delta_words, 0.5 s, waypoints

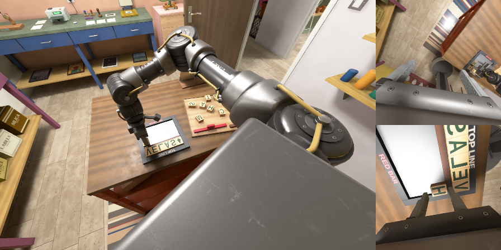R -212 565 362, 0 100 0, 40 0 -92, 50. L -549 176 166, 0 100 1, 73 0 69, 110. Base. Head -43 53. Camera 1489, -1 79 61, 100 1 0

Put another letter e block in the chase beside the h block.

R right 69 up 15 away 59 ccw 14 L right 0 B500500500
